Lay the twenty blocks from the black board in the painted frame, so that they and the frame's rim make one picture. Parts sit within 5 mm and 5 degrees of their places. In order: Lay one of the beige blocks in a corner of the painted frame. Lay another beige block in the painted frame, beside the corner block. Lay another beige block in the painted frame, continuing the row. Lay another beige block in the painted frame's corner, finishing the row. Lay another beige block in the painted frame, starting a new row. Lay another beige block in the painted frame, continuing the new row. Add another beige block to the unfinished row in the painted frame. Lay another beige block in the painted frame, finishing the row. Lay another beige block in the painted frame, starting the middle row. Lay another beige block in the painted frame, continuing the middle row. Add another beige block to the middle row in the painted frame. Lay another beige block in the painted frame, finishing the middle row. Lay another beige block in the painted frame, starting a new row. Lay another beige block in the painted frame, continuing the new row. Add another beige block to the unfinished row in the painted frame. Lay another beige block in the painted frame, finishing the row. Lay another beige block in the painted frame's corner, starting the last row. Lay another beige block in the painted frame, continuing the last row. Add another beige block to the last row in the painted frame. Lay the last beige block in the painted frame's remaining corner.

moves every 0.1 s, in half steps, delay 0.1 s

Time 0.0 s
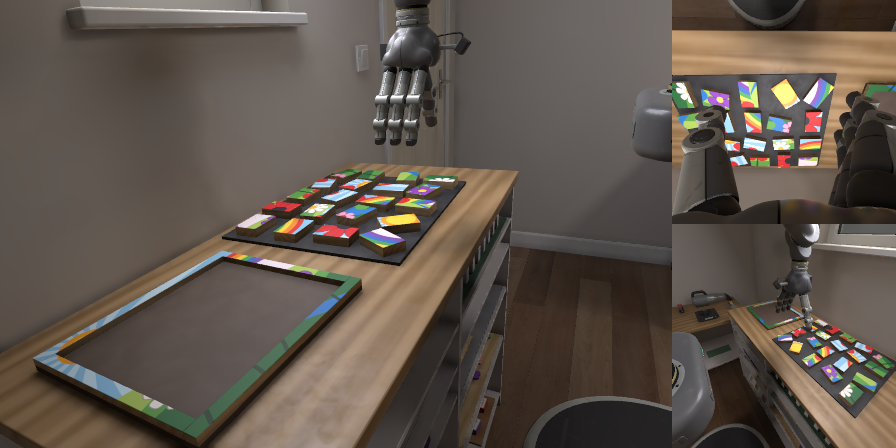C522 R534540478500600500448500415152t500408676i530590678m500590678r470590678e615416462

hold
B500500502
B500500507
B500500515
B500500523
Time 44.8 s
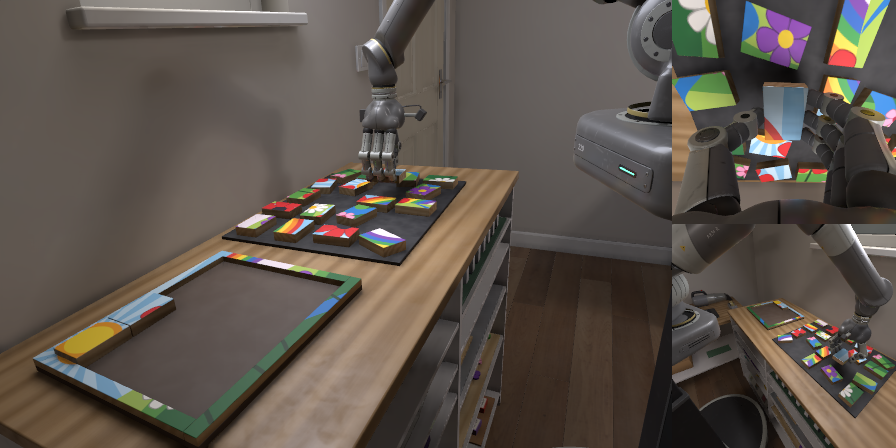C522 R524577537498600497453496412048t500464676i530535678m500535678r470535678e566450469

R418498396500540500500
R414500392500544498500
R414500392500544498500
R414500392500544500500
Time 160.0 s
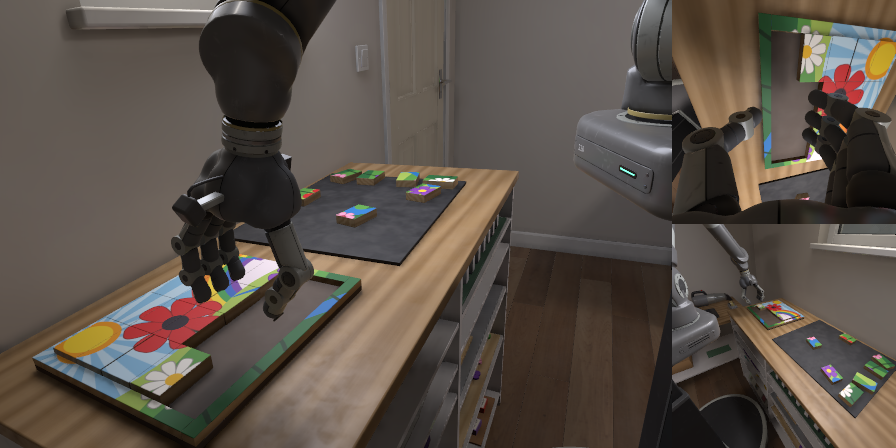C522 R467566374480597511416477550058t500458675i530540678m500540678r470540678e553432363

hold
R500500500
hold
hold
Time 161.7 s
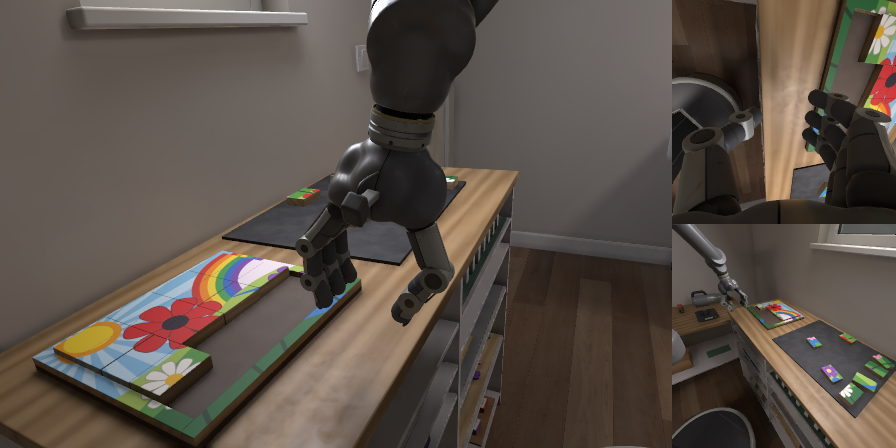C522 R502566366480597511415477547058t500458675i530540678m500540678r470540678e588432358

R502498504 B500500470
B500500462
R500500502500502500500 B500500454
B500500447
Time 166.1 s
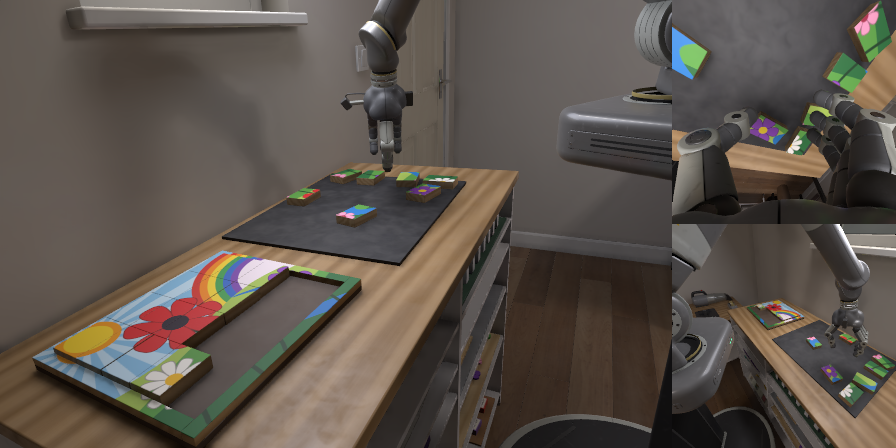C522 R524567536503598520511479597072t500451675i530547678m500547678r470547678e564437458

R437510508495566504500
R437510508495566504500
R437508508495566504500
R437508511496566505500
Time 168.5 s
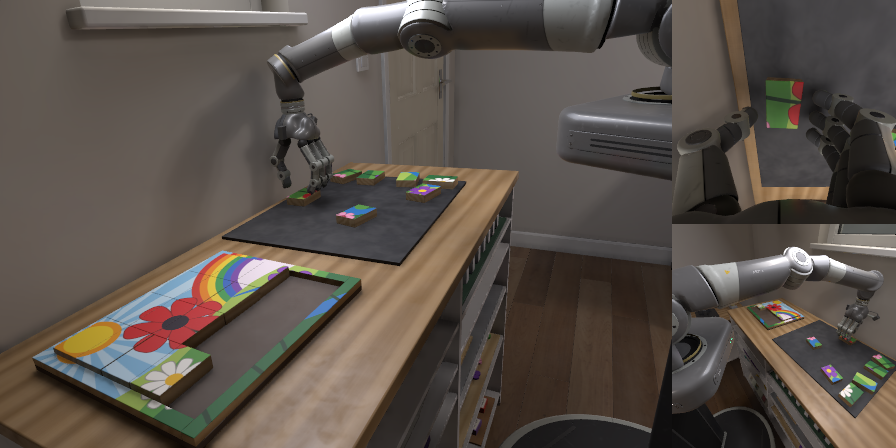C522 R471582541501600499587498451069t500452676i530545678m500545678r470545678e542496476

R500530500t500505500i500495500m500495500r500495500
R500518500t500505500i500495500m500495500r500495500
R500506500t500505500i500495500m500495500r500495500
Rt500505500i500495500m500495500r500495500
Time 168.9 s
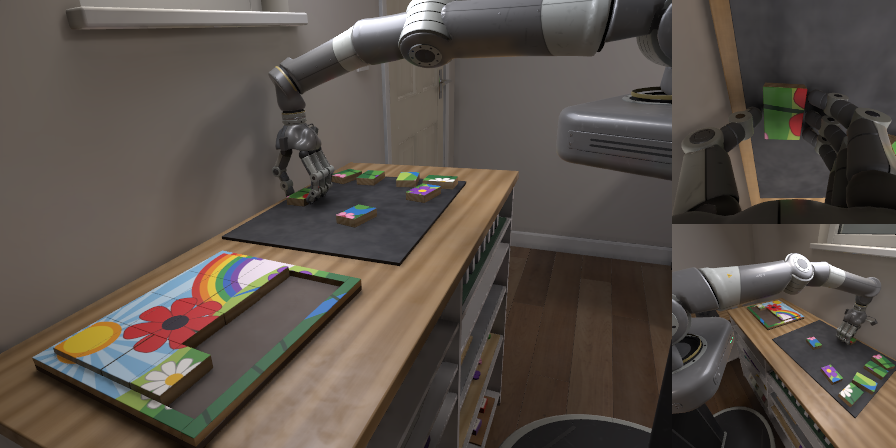C522 R471589541501600499587498451058t500458676i530539678m500539678r470539678e542499477

Rt500505500i500495500m500495500r500495500
Rt500499500i500495500m500495500r500495500
Rt500504499i500498499m500498499r500498499
Rt500515497i500495499m500494499r500494499
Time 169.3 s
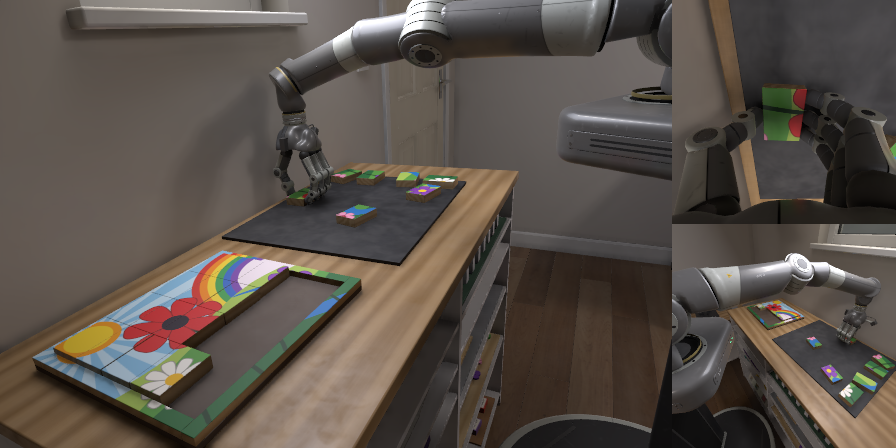C522 R471589541501600499587499451051t500461676i530535678m500535678r470535678e542499477

Rt500524494i500491498m500491498r500491498
R500494500t500525492i500489497m500489497r500489497
R500484500t500525493i500487497m500486497r500486497
R501466498i500486497
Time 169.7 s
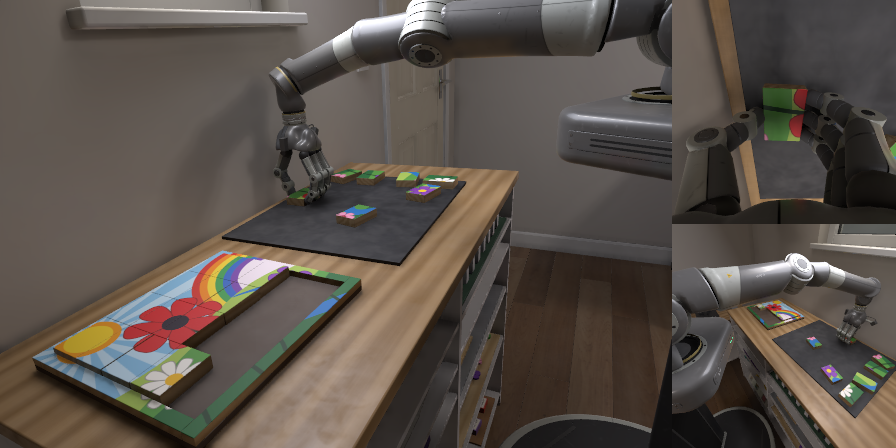C522 R471589541501600499587498451048t500463676i530535678m500534678r470534678e542499477

R501450496
R499448482501490498500
R499454462501478498500
R494472428500460500500
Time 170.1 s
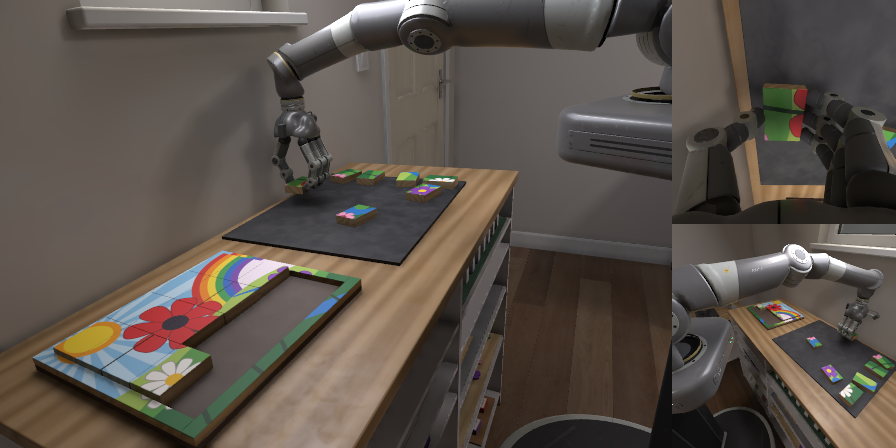C522 R471579540501600500588499453048t500463675i530534678m500534678r470534678e541492474

R491486404500446500500e484446411
R491496388501438498500
R491500381501432498500
R490500378500432497500
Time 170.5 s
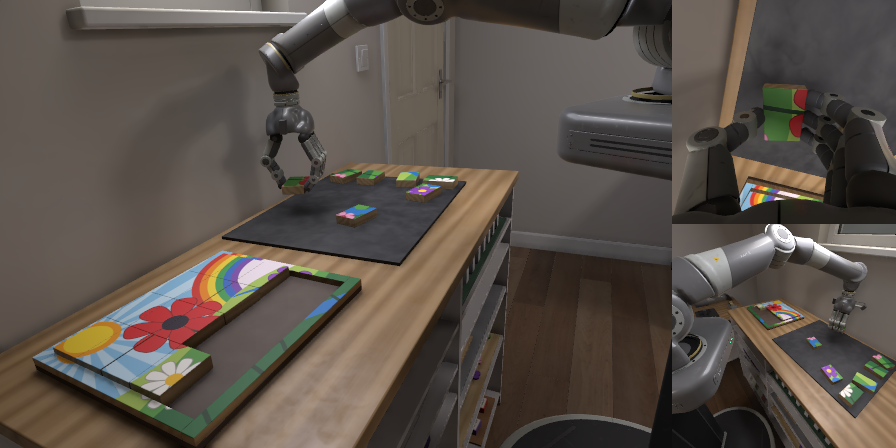C522 R469575520501600500599499490048t500463675i530534678m500534678r470534678e538480456

R491498381500432497500
R491500381498432499500
R490500378500432500500
R490498378500432500500
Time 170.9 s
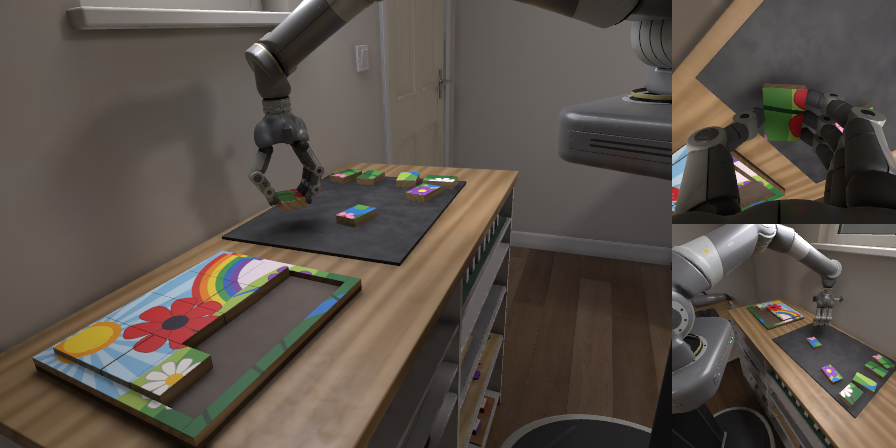C522 R467576493501600501591498542048t500463675i530534678m500534678r470534678e540469439

R490498378498432499500
R491500381498434499500
R491500381501432498500
R489498380500432500500
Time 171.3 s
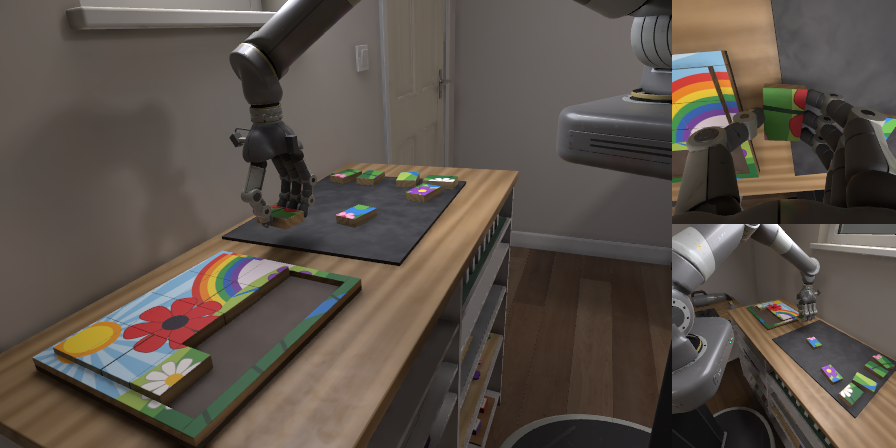C522 R464576466501600501557499582048t500463675i530534678m500534678r470534678e544462427

R489500380498434499500
R490500383498434499500
R491500381498432499500
R492498380498432499500
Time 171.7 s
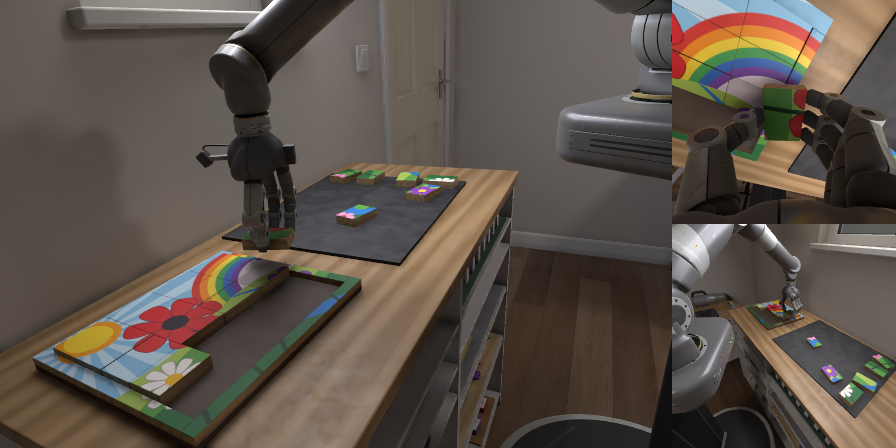C522 R462576440500600502507498600048t500463675i530534678m500534678r470534678e547460418

R490500378500434500500
R489502380499434502500
R491504381497432500500
R491506384498434499500e499530462
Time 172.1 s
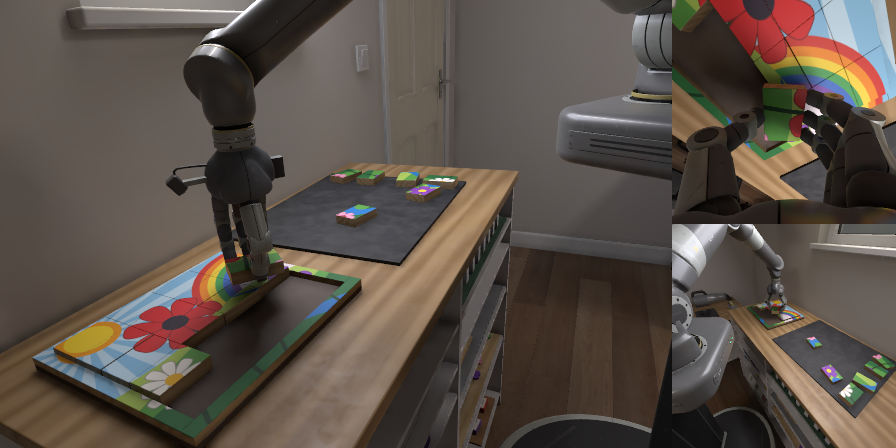C522 R460576413499600502456498590048t500463675i530534678m500534678r470534678e548461411

R492512390500438500500e496536462
R493516408500448500500
R493514435499462502500
R498512466497480500500
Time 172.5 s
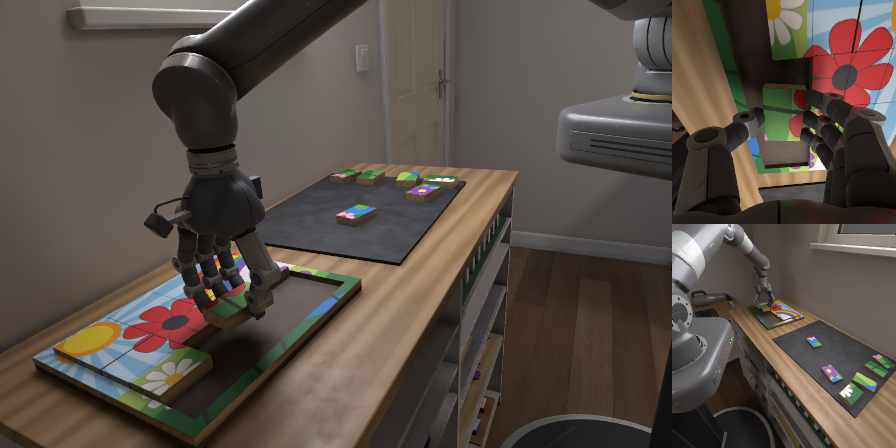C522 R458578391499600502422499563048t500463675i530534678m500534678r470534678e547468404

R500510487
R498506499499500502500
R500502500
R503500500500500500500
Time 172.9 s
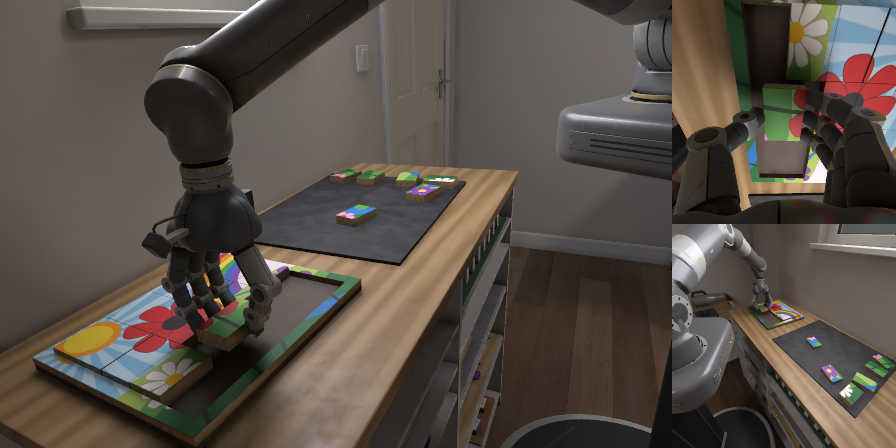C522 R457581384499600501414499552048t500463675i530534678m500534678r470534678e546471403

R502500501
hold
hold
R503504500
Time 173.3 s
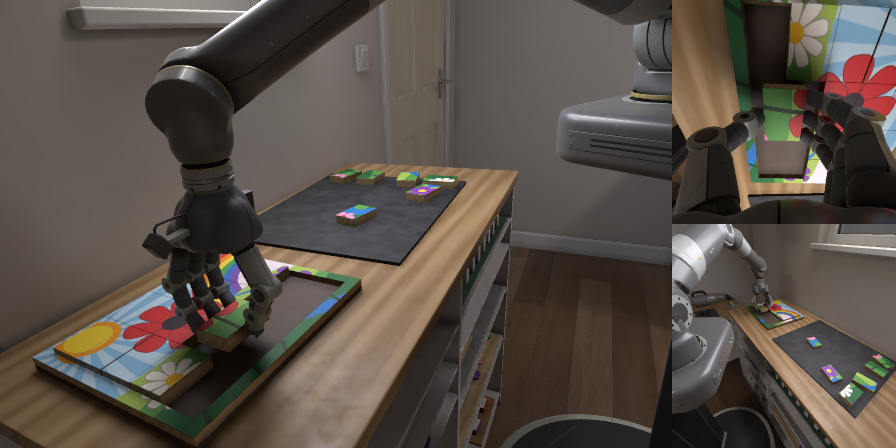C522 R457581384499600501414499552048t500463675i530534678m500534678r470534678e546471402

R506512499
R506526499
R501534498
R498528496
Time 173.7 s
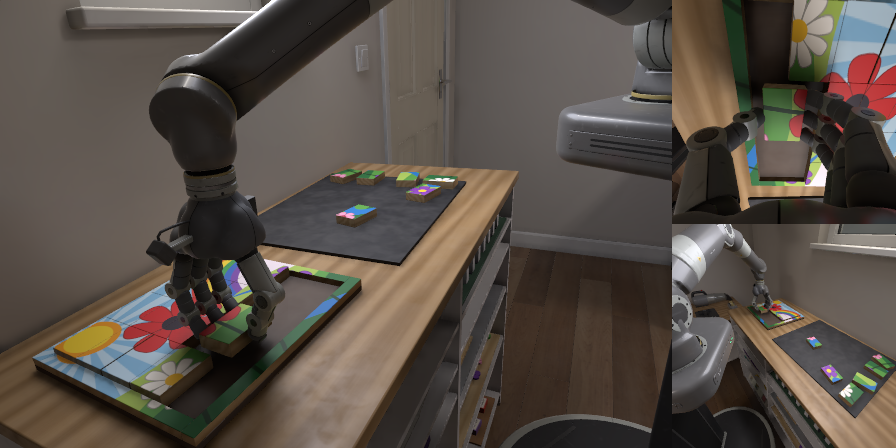C522 R458584384499600501414499552048t500463675i530534678m500534678r470534678e546472402

R496516492
hold
hold
hold
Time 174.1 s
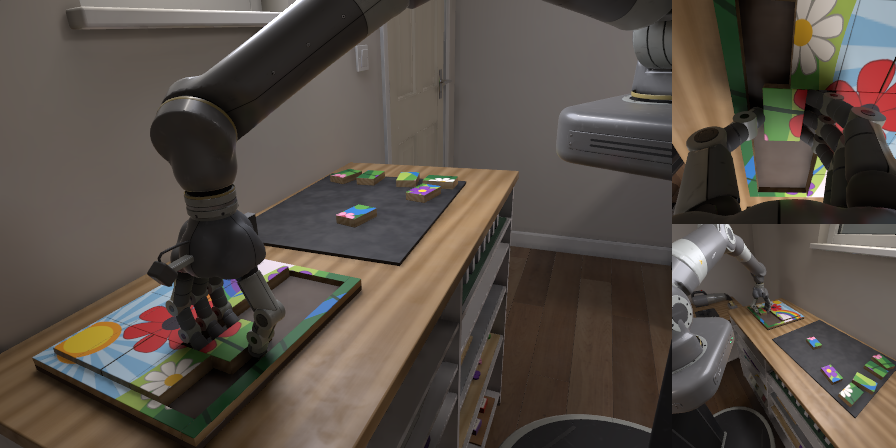C522 R458589382499600501414499552048t500463675i530534678m500534678r470534678e545476402

R500500500500500503500t500512498i500493499m500493499r500493499
R500498500504500505500t500499500i500499500m500499500r500499500
R501494498504500508500t500499500i500501500m500501500r500501500
R504492498507498510500t500498500i500503500m500503500r500503500
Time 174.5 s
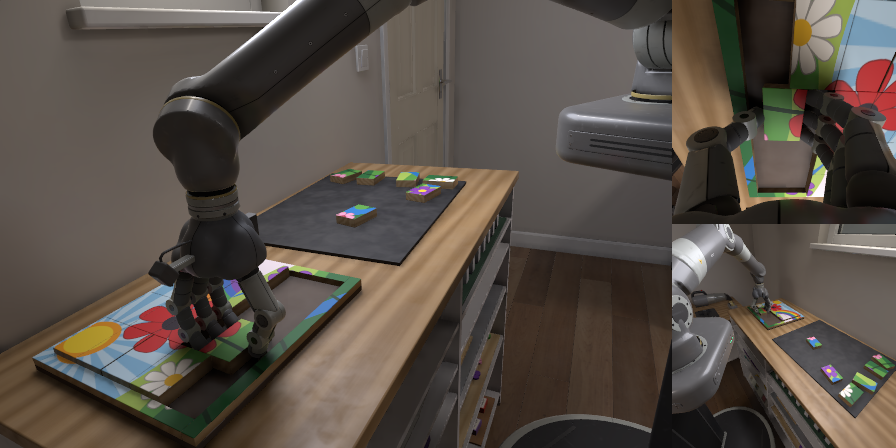C522 R457588383497600502414496552049t500462676i530535678m500535678r470535678e546475401

R504490498511498518500t500498500i500504500m500504500r500504500
R504486498513500522500t500497500
R504488498510500517500t500498500i500503500m500503500r500503500
R498494503
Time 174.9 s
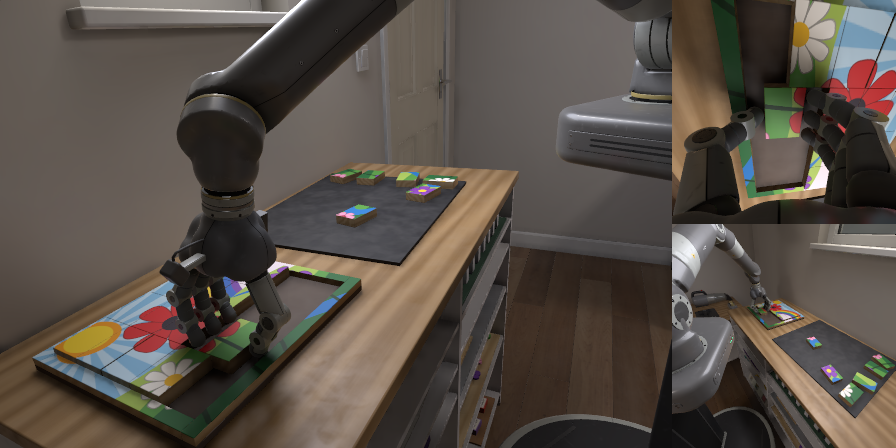C522 R458586382485598509415482550055t500459676i530538678m500538678r470538678e551468395

R484500511503500502500
R475500517t500499500
R473500517
R473500517
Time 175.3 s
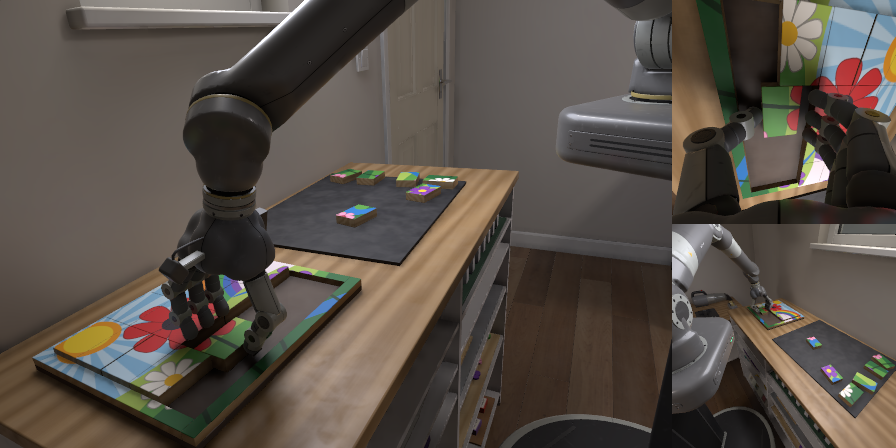C522 R455586384481597512416478550058t500458676i530540678m500540678r470540678e552469394

R482500511
R491500506
hold
hold
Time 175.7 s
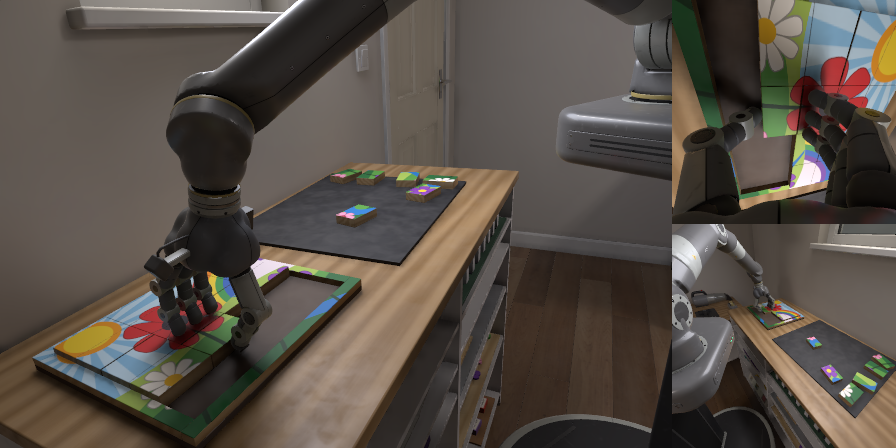C522 R451586387481598512416478550059t500458676i530540678m500540678r470540678e549472396

hold
R500494500
R500488500
R502474504
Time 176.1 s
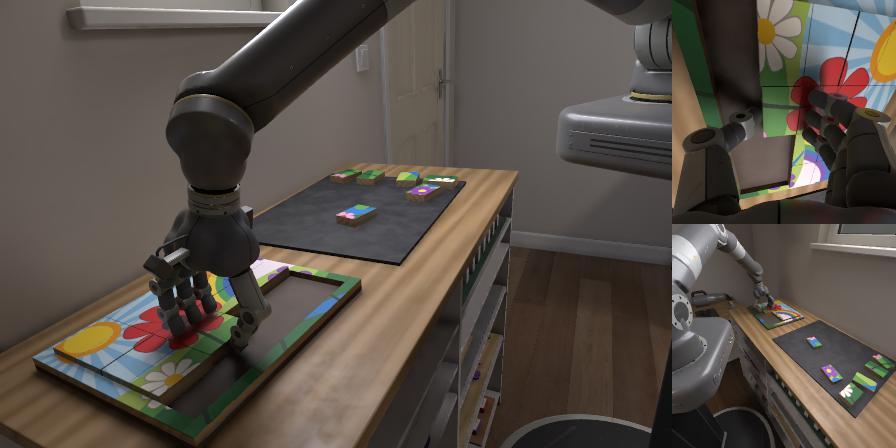C522 R450585387481597512416478550059t500458676i530540678m500540678r470540678e549472396

R506462509
R517458530498500499500
R530466557498498499500
R543478589498496496500
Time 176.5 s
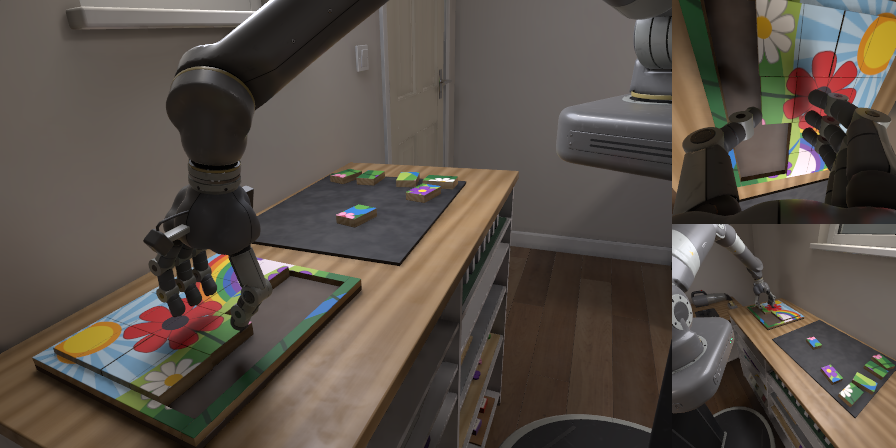C522 R452578390481598511416478550059t500458676i530540678m500540678r470540678e551465398

R555490610498496496500
R561498620498496496500
R564500622498496496500
R564500622498496496500
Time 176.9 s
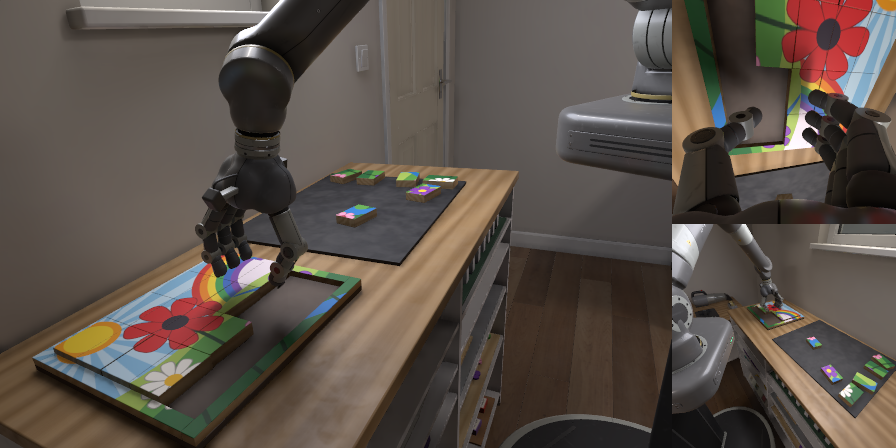C522 R463575412483598509414480547059t500458676i530540678m500540678r470540678e556450410

R564500622499496494500
R563498624499496494500e517464565
R563498624498494496500
R564500622498494496500
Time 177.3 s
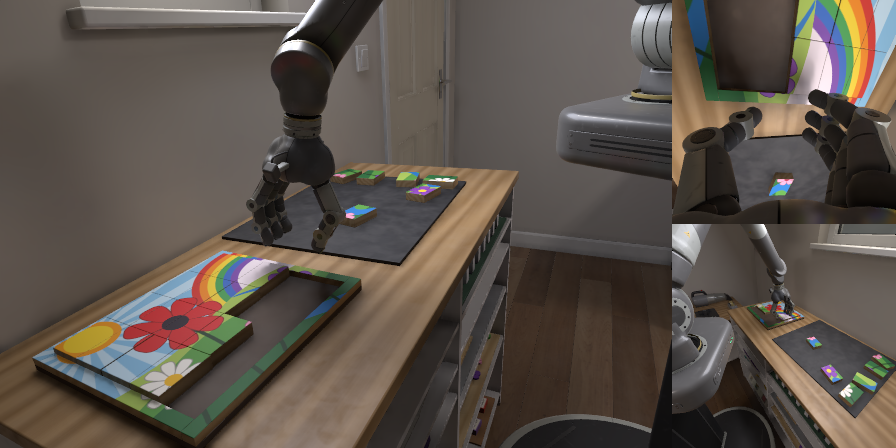C522 R478575440485599507412483544059t500458676i530540678m500540678r470540678e560439425

R563500624499496494500
R561500622499496494500
R564500622498496496500
R564498622498496496500
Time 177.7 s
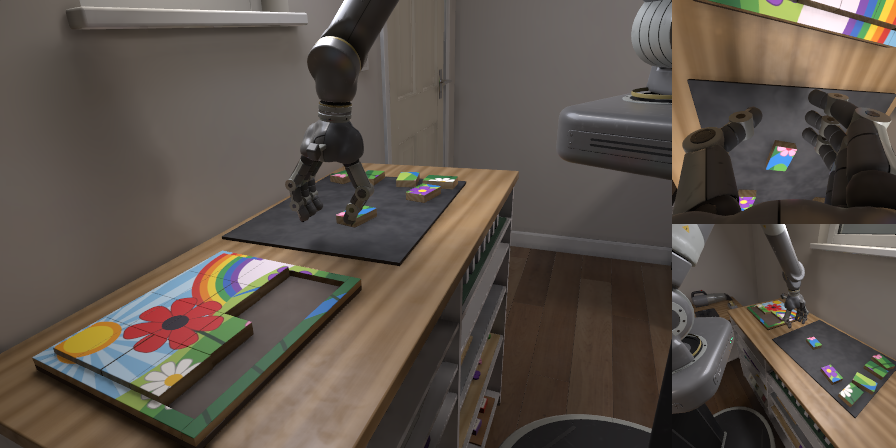C522 R492575467487599506410486541059t500458676i530540678m500540678r470540678e564434443

R563500624500496497500
R561500622500496497500
R561500622499496494500
R564500622499496494500
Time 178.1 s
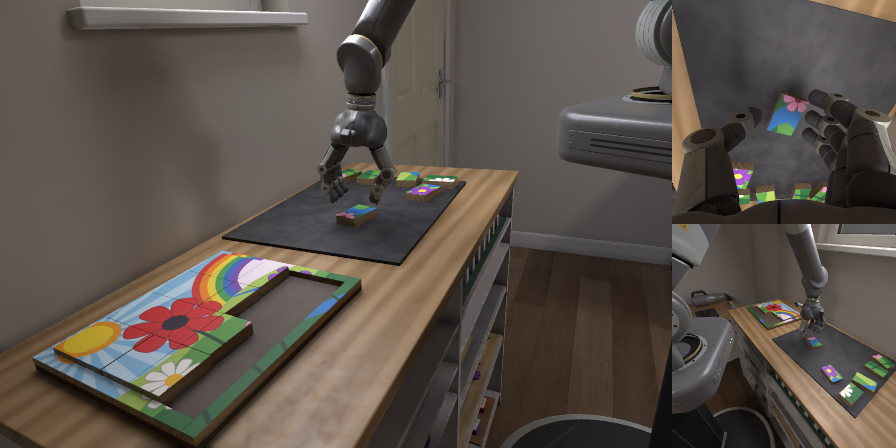C522 R506575494489599504408488538059t500458676i530540678m500540678r470540678e570432460

R564500622498496496500
R563498624500494497500
R561500622500494497500
R562502621498496496500e519522559
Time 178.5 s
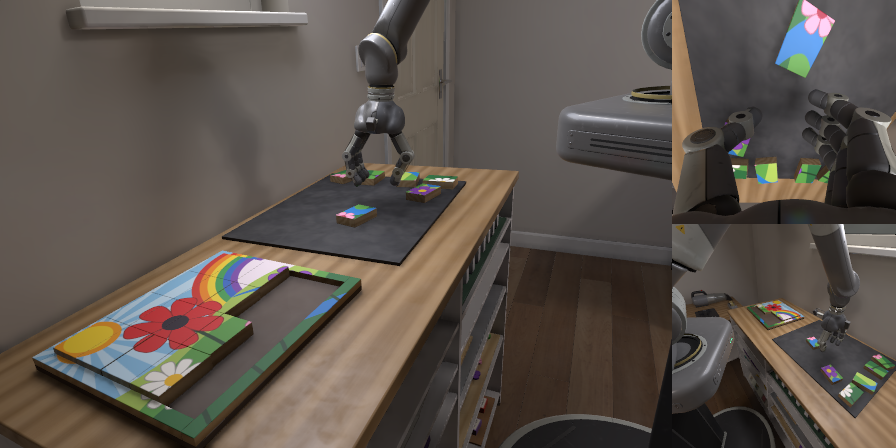C522 R520575522492600503406492534059t500458676i530540678m500540678r470540678e576434476

R562504621501496496500e519526559
R561508620501496496500e521532563
R559512616500496497500e520536564
R550516594500496497500
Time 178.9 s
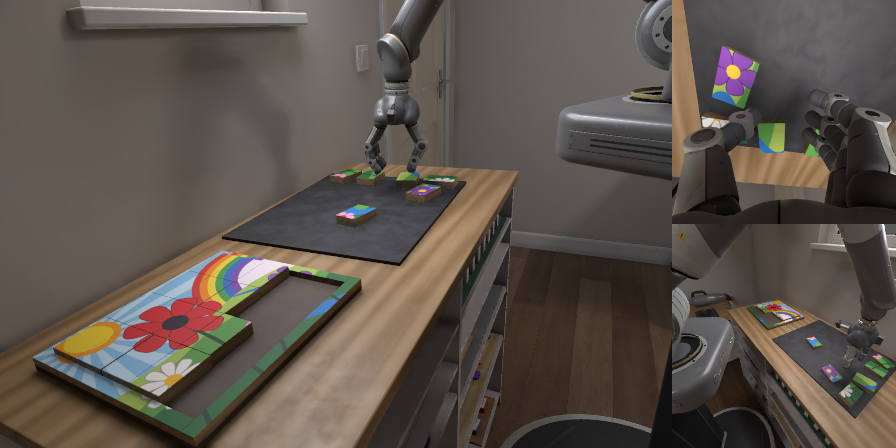C522 R534576549495600501405495530059t500458676i530540678m500540678r470540678e581440490

R534516568
R518512536
R508510513
R502506504
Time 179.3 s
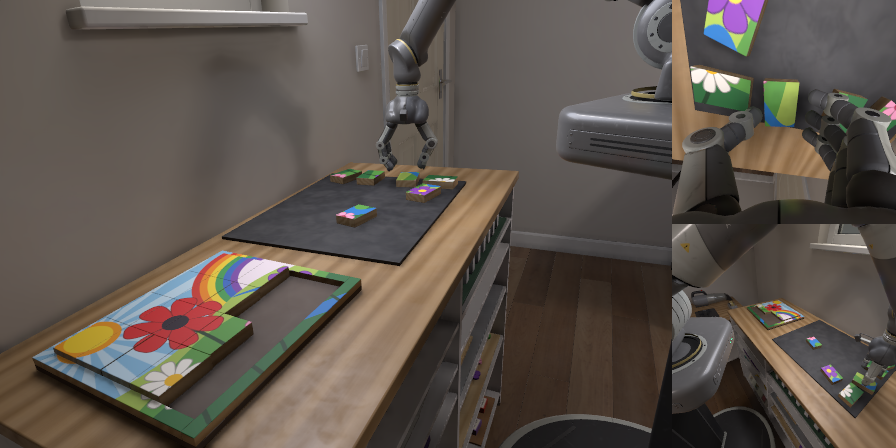C522 R542580565496600500404496529059t500458676i530540678m500540678r470540678e584446500

R500504500
R500502500
hold
hold
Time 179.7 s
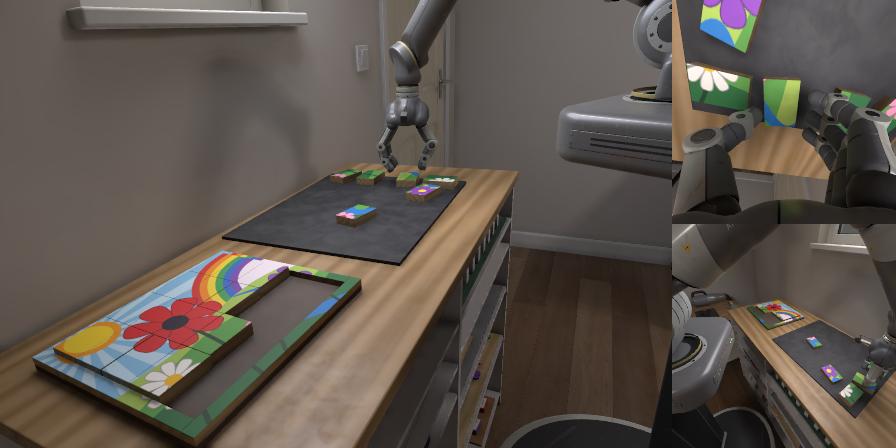C522 R542581565496600501404496529059t500458676i530540678m500540678r470540678e584447500

R501504498
R501512498
R501522498
R501530498
R501524498
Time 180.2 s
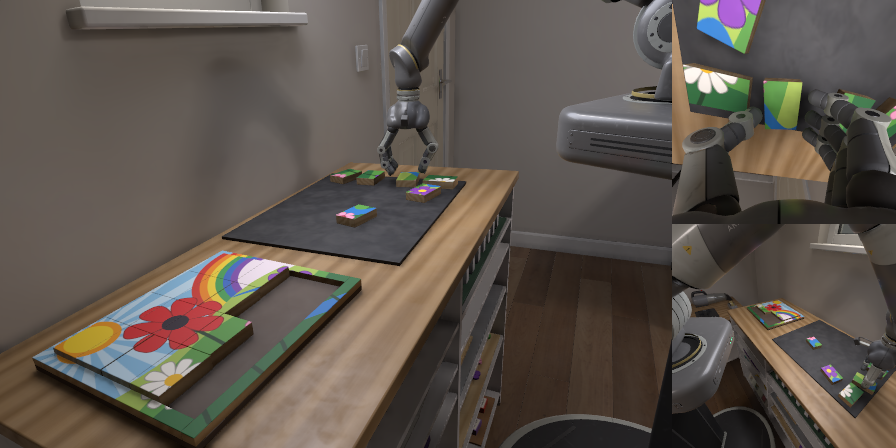C522 R542583565496600501404496529059t500458676i530540678m500540678r470540678e583448501

R500516500
hold
R499502502
R497504500
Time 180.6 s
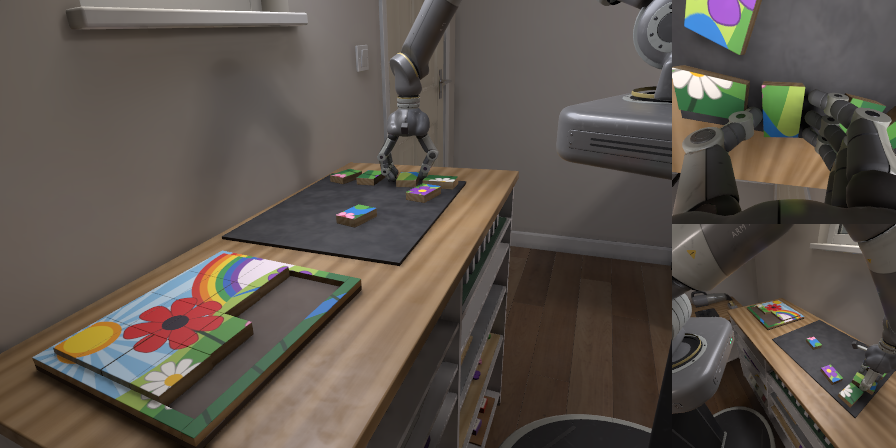C522 R542588565496600501404496529059t500458676i530540678m500540678r470540678e582451503

R497506500
R497506500
hold
R500502500
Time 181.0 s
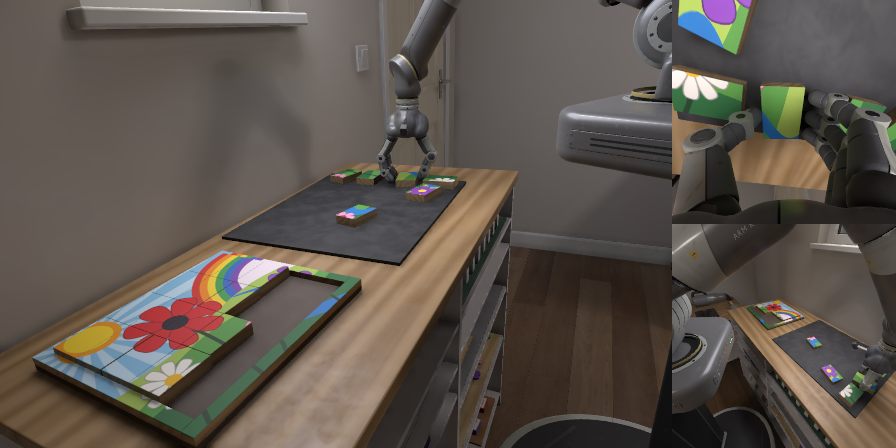C522 R542589565496600501404496529059t500458676i530540678m500540678r470540678e582451503

hold
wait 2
Rt500505500i500495500m500495500r500495500
hold
Rt500505500i500495500m500495500r500495500
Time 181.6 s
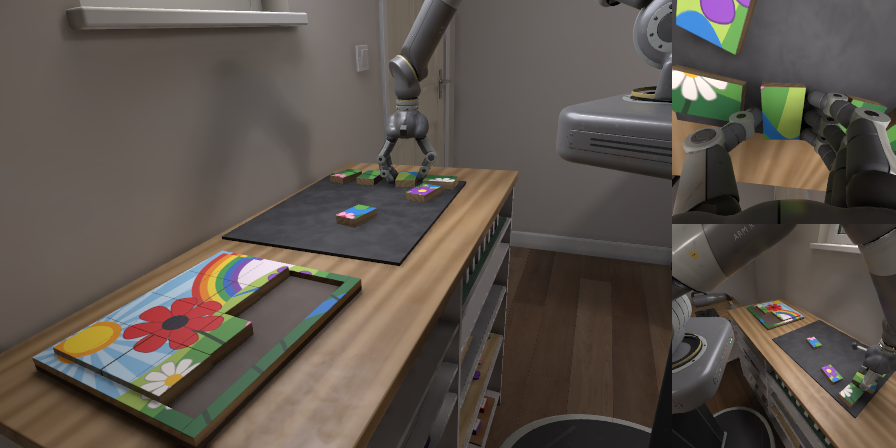C522 R542589565496600501404496529055t500459676i530538678m500538678r470538678e582452503

Rt500505500i500495500m500494500r500495500
Rt500501500i500499500m500499500r500499500
Rt500509498i500496499m500496499r500495499
Rt500519495i500492498m500491498r500491498
Rt500526492i500488497m500487497r500487497
Rt500524493i500488497
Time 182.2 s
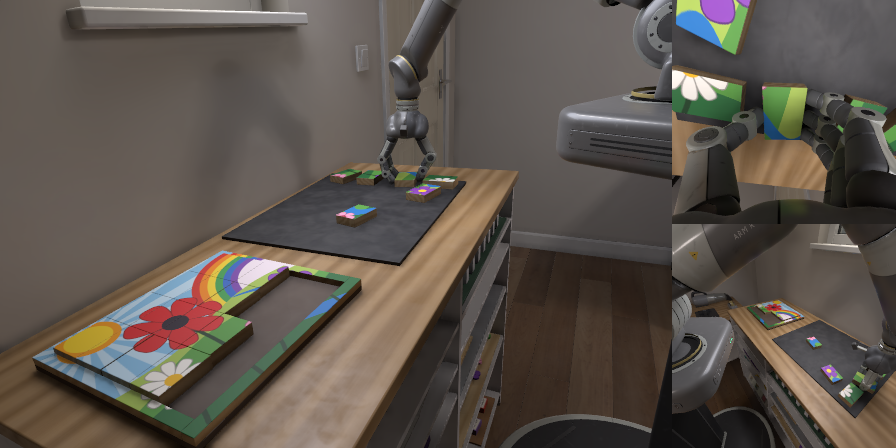C522 R542589565496600501404496529048t500463676i530535678m500535678r470535678e582452503

Rt500524493i500486497m500486497r500486497
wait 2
R500494500
R500486500
R501466498
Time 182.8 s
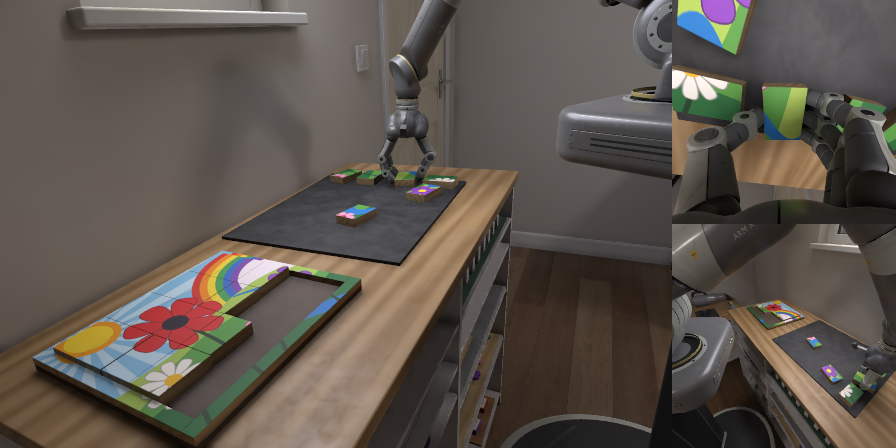C522 R542588565496600501404496529048t500463675i530534678m500534678r470535678e582451503

R499450494
R490446480
R481454461498502499500
R466472428498504499500
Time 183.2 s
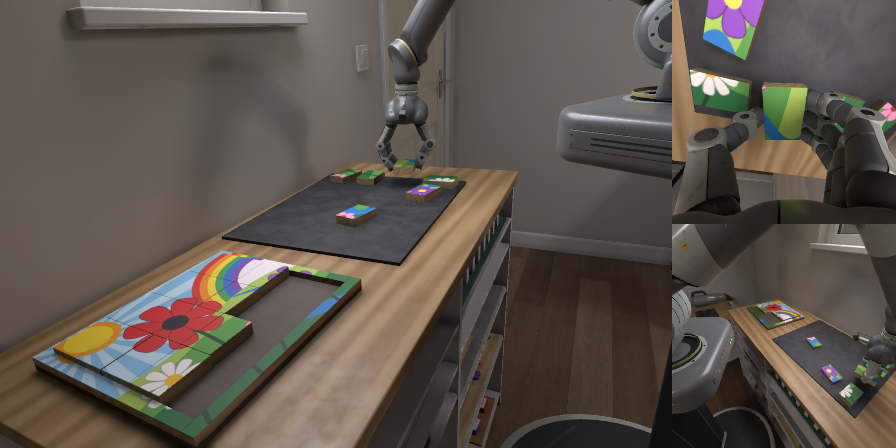C522 R540578562496600501404496529048t500463675i530534678m500534678r470535678e584445499

R455490399500504500500
R448498382500504500500
R446498378498506499500
R444498377498506499500
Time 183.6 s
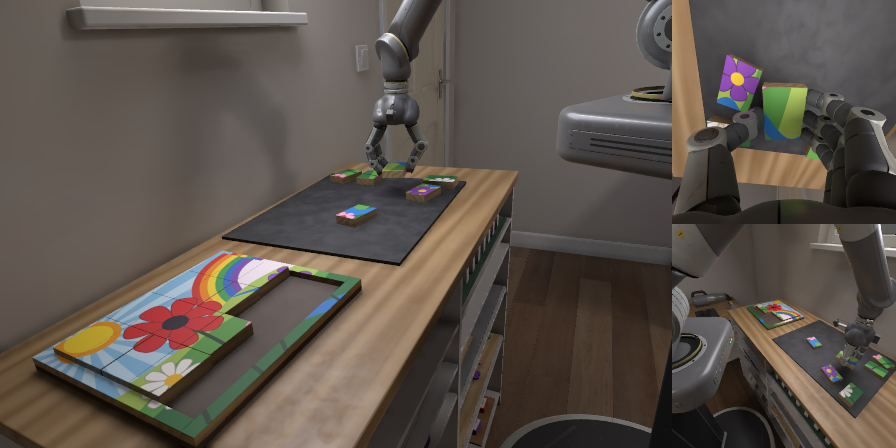C522 R532576543496600501405496532048t500463675i530534678m500534678r470535678e580438487

R444500374498504499500
R446500375498504499500
R444500377500506500500e470490426
R444500377500506500500
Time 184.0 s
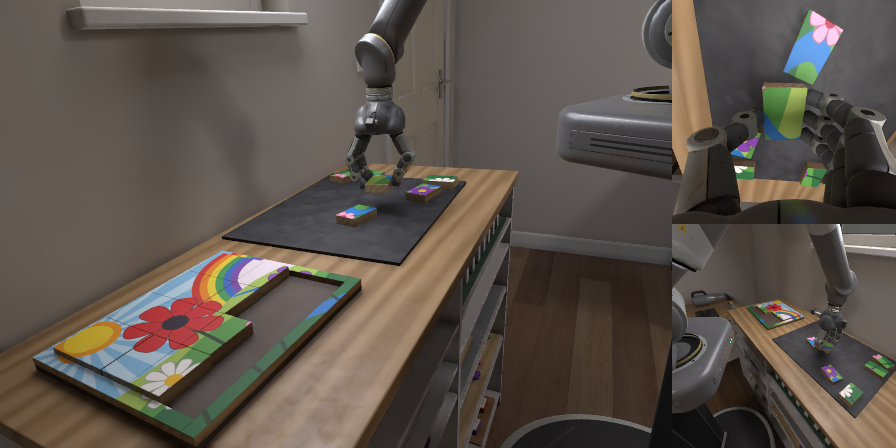C522 R520575515497600501407497536048t500463675i530534678m500534678r470535678e574434472

R446500375500504500500
R446498375500504500500
R447498376499506502500
R446500375499506502500
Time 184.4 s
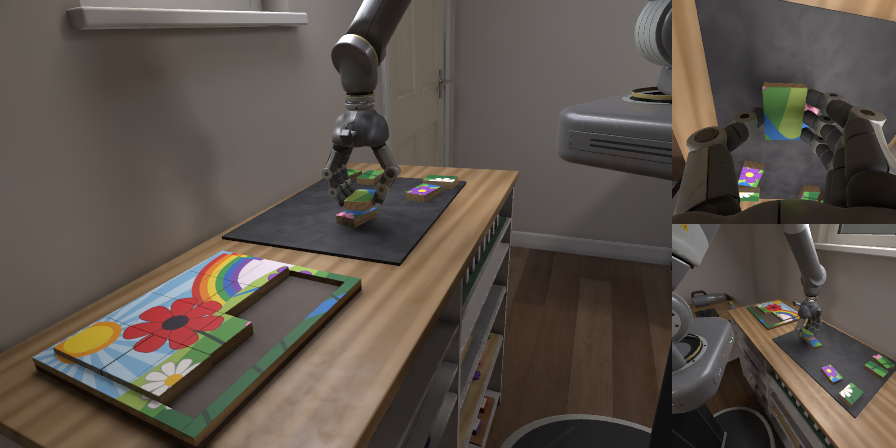C522 R506575484497600502409497540048t500463675i530534678m500534678r470535678e568433456

R444500377498504499500
R444500377498504499500
R446500375499506502500
R446500375500506503500
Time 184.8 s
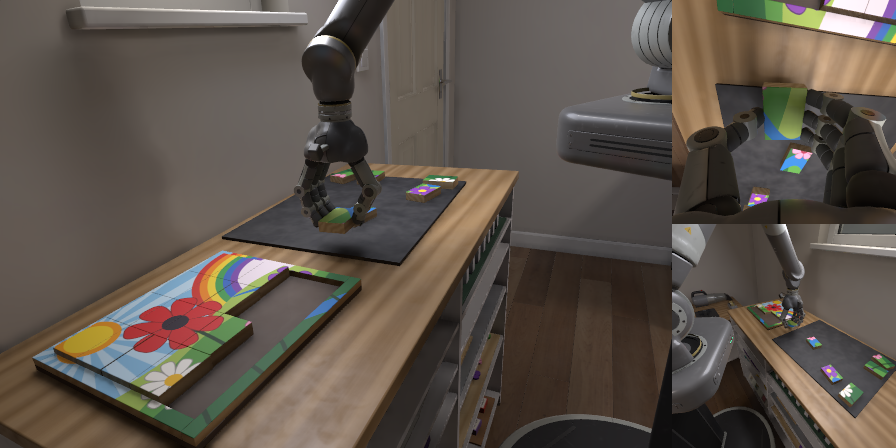C522 R493576456497600501410497544048t500463675i530534678m500534678r470535678e563435442

R446500375500504500500
R444500377500504500500
R445504380499506502500
R448508379
